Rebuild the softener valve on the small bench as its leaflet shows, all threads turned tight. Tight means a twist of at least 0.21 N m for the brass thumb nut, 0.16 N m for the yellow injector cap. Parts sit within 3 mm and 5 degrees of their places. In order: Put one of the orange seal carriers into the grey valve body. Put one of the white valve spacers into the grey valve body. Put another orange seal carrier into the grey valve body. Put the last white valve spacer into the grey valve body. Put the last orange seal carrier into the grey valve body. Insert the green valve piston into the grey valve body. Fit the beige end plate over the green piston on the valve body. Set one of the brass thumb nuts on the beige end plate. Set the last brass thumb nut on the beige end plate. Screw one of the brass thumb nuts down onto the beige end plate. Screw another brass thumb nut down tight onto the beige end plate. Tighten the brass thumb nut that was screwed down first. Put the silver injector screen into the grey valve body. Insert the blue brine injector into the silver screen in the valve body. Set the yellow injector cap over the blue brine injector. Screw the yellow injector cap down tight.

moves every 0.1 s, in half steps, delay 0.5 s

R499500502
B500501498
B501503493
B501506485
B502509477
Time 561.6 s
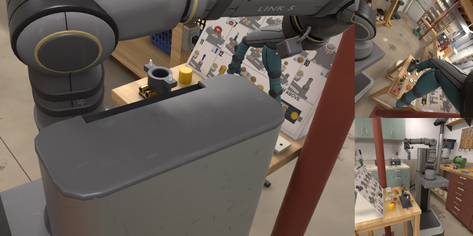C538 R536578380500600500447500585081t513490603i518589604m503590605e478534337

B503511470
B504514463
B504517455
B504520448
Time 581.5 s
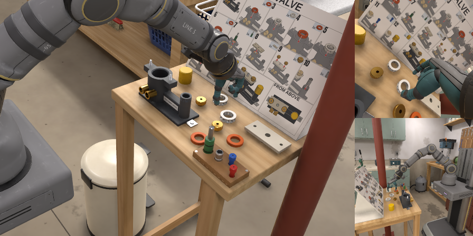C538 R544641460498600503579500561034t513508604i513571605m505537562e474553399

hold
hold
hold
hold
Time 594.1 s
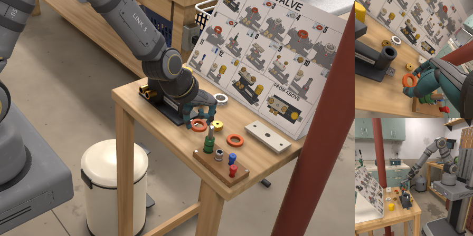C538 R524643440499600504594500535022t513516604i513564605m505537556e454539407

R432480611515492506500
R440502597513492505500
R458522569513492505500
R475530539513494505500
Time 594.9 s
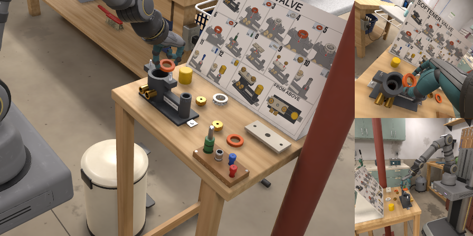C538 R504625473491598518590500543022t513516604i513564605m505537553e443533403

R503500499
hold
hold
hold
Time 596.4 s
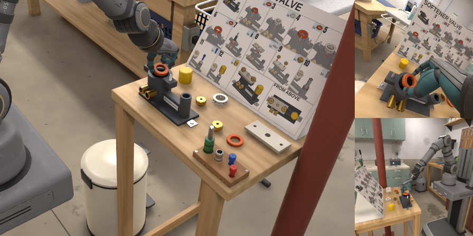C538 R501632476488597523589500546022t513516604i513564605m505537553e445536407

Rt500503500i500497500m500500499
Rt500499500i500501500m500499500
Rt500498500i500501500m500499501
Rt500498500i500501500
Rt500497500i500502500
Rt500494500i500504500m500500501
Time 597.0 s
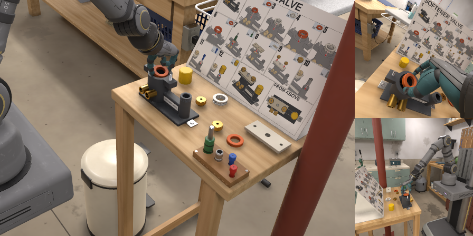C538 R501633476488597523589500546023t513516604i512565605m505537553e445536408

Rt499493500i500505500m500500505
Rt499493500i500505500
Rm500500505
Rt500499500m500500504
Rt500501500i500499500m500500503
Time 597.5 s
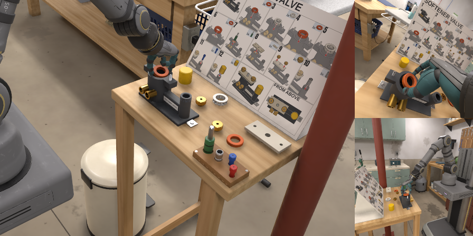C538 R501633476488597523589500546027t513513604i512567605m505537554e445536408

Rm500500502
hold
Ri500499500
hold
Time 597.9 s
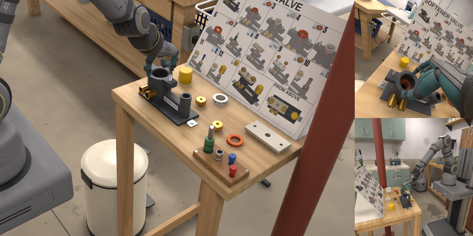C538 R501633476488597523589500546035t512507604i512572605m505536560e445536408

R502498501
R502492501
R506484500
R522478500
R539476501498502499500
R562488502494512500500
R579500503488524497500
R589514505484534498500
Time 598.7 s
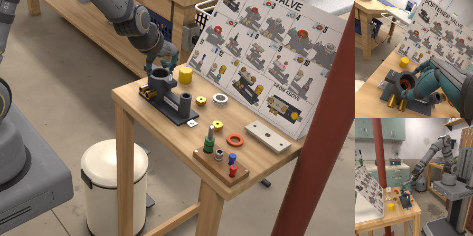C538 R501633476488597523589500546033t512508604i512570605m505536562e445536407

R594524504480540496500
R595532505479544493500
R594536504479544493500
R591540505479544493500e533576572
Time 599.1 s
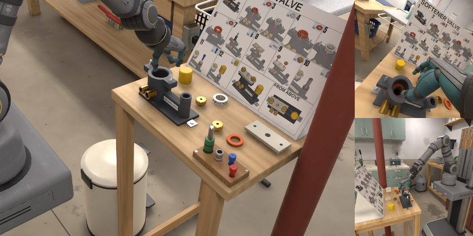C538 R508629477489597522591500542033t512508604i512570605m505536562e449537408

R585540505481540494500
R574540505484532496500
R559538503489522495500
R541530500494512498500
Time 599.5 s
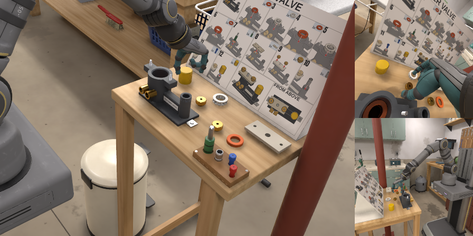C538 R522633477494599514597503523033t512508604i512570605m505536562e451543418

R527524498
hold
R506506500
hold
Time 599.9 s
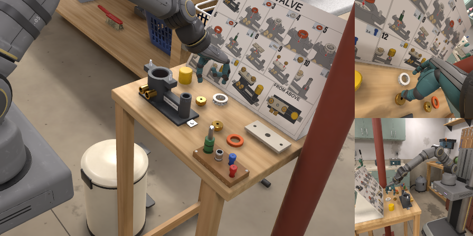C538 R538641478499600502600501498033t512508604i512570605m505536562e459560430

hold
hold
hold
hold
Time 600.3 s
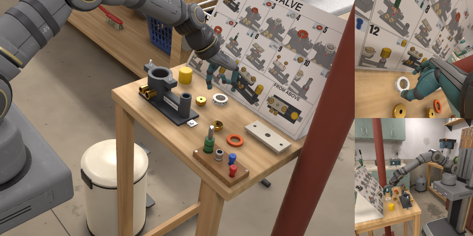C538 R543645478500600500600500494033t512508604i512570605m505536562e461564431

hold
R500498500
hold
hold
R501498498
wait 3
R501516498
R500532496498502499500
R500542496
R501538498
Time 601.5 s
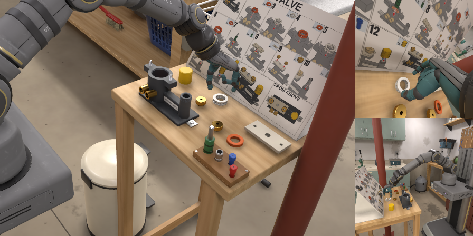C538 R543645478500600500600500495033t512508604i512570605m505536562e461564431

R501526498
hold
hold
hold
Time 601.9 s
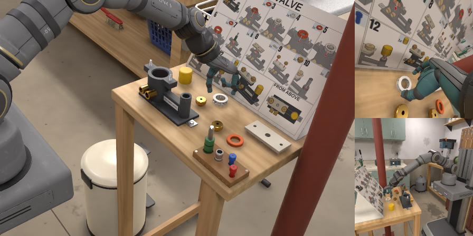C538 R543649477500600499600500494033t512508604i512570605m505536562e462566433

hold
Rt500506500i500495500
Rt500511500i500489500
Rt500504500i500497500
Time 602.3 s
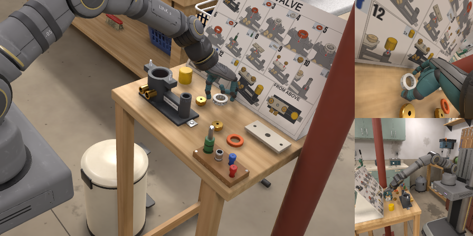C538 R543652477500600499600500494033t512508604i512570605m505536562e462568433

Ri500499500
Rt501502500i501496499
Rt501507500i501491499m500500498
Rt501509499i501490498m500500497
Ri501491499
R498492499502498501500t500510499i501490499m500500497
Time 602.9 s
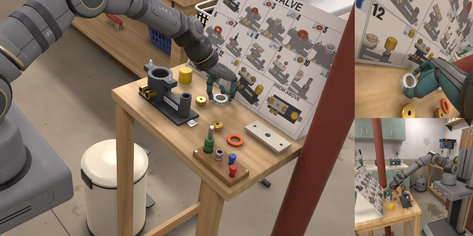C538 R543652477500600499600500494025t512514604i512565606m505536562e462568433

R494478500502494501500
R477460499504486502500m500500497
R451442497504478502500
R423428498506472500500
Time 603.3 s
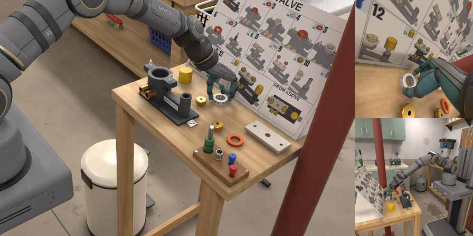C538 R543652477500600499600500494023t513514604i513563605m505536560e462568433

R401420498508468501500t501510498m500500498
R386420498507466503500
R380424498507464503500
R378434497507464503500m500501498
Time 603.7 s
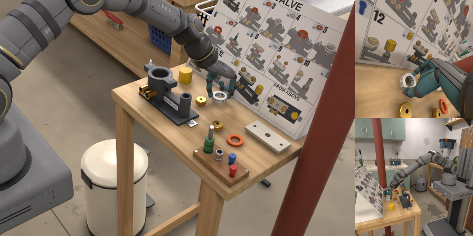C538 R542649477500600500600500497023t512514605i513562606m505536557e461565432

R382446497507464503500
R399468497506466502500
R429492499506466502500
R460508498506474502500
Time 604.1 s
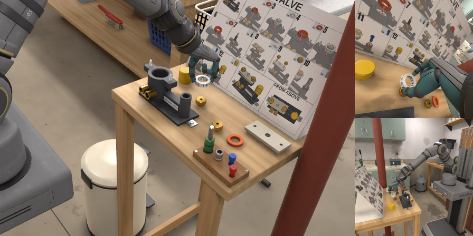C538 R524635477499600505599500517023t513515604i513563606m505536554e448544422

R483510499
hold
R500500500499498502500
hold
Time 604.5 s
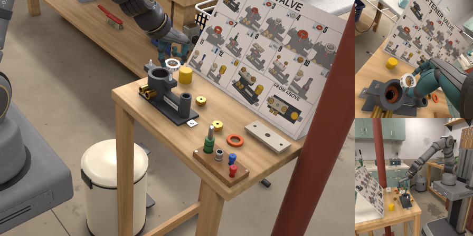C538 R507627477497600509594500535023t513515604i513563606m505537553e441536413

hold
hold
hold
hold
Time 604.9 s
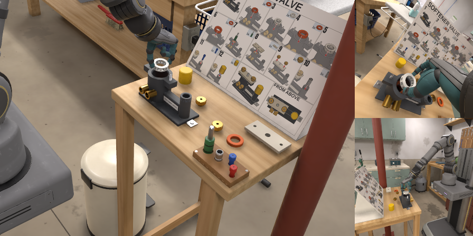C538 R501628477495599511589499545023t513515604i513563606m505537553e440535410

hold
R503502499
hold
hold
hold
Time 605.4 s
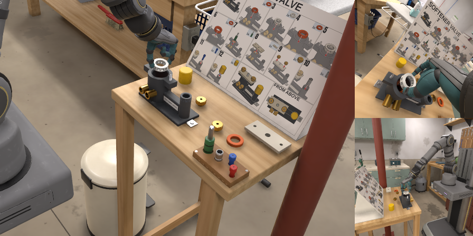C538 R501628477495599510589500546023t513515604i513563606m505537553e441535410

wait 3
R501510498
R502518496
R502526496
R501524498
R501518498
hold
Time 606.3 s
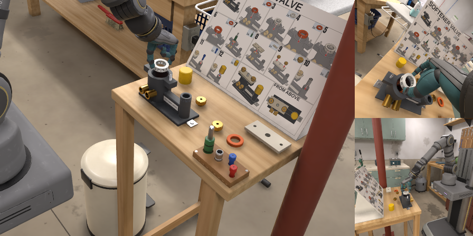C538 R501628477495599510589500546023t513515604i513563606m505537553e441535410

hold
hold
Rt501507499i501493499
Rt500502500i500498500
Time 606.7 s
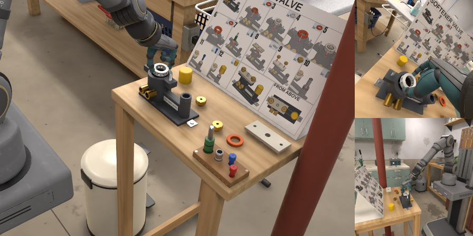C538 R501632476495599510589500546023t513515604i513563606m505537553e441536413

Rt500499500i500501500
Rt500499500i500501500
Rt500498500i500502500
Rt500498500i500502500
Rt500495500i500507500m500500501
Rt500496500i500506500m500499505
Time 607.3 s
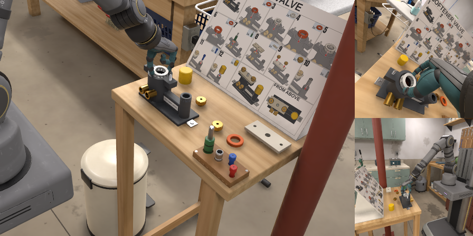C538 R501633476495599510589500546024t513514604i513563606m505537553e441536413

Ri500503500m500500505
Rt500499500m500500505
Rm500500505
hold
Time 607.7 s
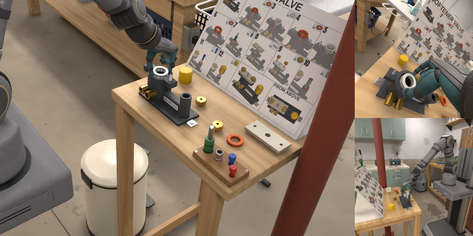C538 R501633476495599510589500546028t513512604i513566606m505537553e441536413

Rm500500503
hold
hold
R507490494
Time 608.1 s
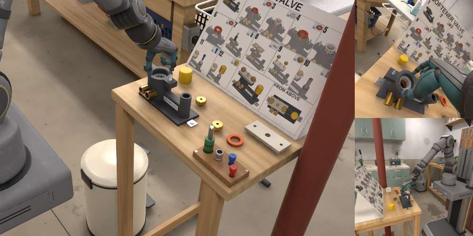C538 R501633476495599510589500546033t512508604i513570606m505537558e441536413

R516482487500502500500
R536478472498508499500
R554484453496512498500
R574492436494514498500
R588502424494516498500
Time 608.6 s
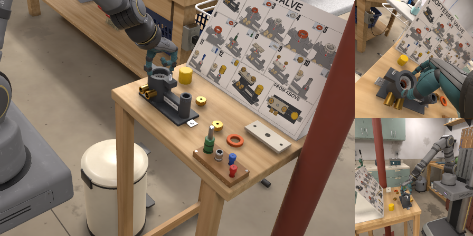C538 R501633476495599510589500546033t512508604i513570606m505537562e441536413

R597512419494516498500
R598518415494518498500
R598524415494518498500
R597528417494518498500
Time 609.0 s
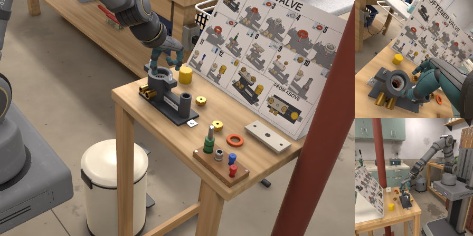C538 R508630471495599509591500542033t512508604i513570606m505537562e443536409

R597534419494518498500
R591540421494518498500
R582544428494518498500
R571544439494518498500
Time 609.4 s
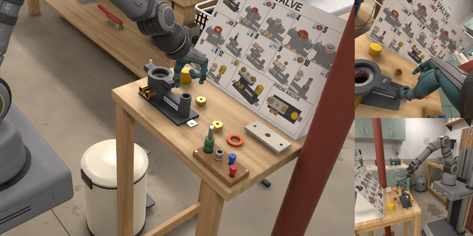C538 R523632457497600506595501533033t512508604i513570606m505537562e451538408

R550542458494516498500
R530534474496514498500
R513522490497510497500
R506510496499506497500
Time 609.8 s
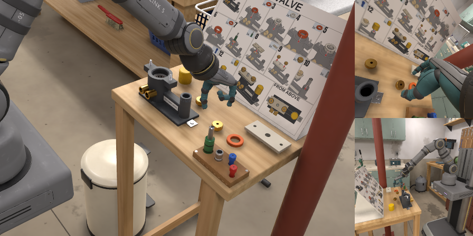C538 R538637445498600503597501524033t512508604i513570606m505537562e458542407

hold
hold
hold
hold
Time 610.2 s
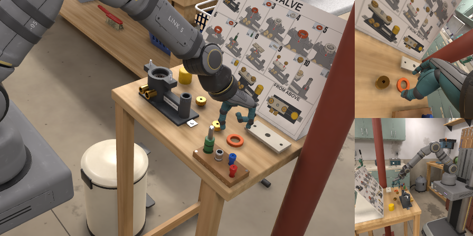C538 R548645436499600500599501513033t512508604i513570606m505537562e465548411

hold
R498498499
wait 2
R500500500
hold
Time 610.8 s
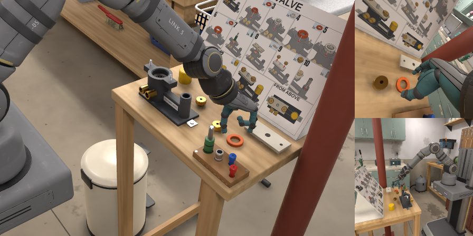C538 R548646436501600500599499512033t512508604i513570606m505537562e465549412

hold
R500500500
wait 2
R501516498
R503532499
R503542499
R503540499
R500526500
hold
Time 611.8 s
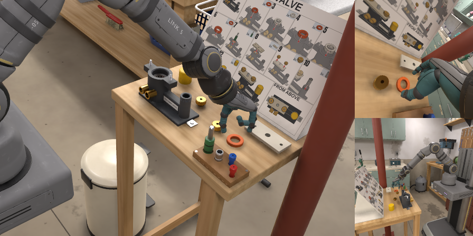C538 R548646436501600500599499512033t512508604i513570606m505537562e465549412

hold
R501502498499500502500i500501499
hold
hold
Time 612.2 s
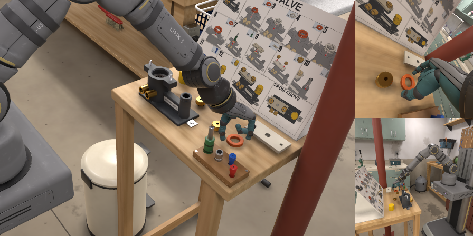C538 R548653436500600500599500512033t512508604i513570606m505537562e467553415

hold
R500500500t500503500i500496500
Rt500509500i500490500
Rt500502500i500497500
